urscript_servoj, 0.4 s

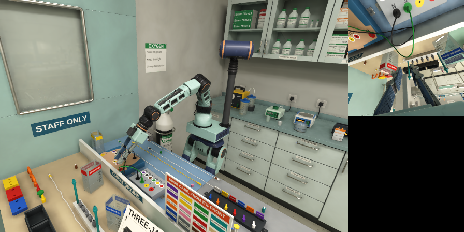R joints -31 47 -40 79 23 26 1, 777 17 1064, 61 -19 -77, 17 98 -11, 28. Torso joints 400. Base. Camera 1200 776 1621, -68 -64 -36, -69 72 3
servoj([-0.5428, 0.8167, -0.6898, 1.3834, 0.4074, 0.4471, 0.0093])
rq_move(204)
set_torso([0.400])
set_base([0.000, 0.000, 0.0000])

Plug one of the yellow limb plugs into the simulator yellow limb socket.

servoj([-0.4672, 0.6888, -0.6506, 1.4498, 0.2917, 0.5870, -0.2300])
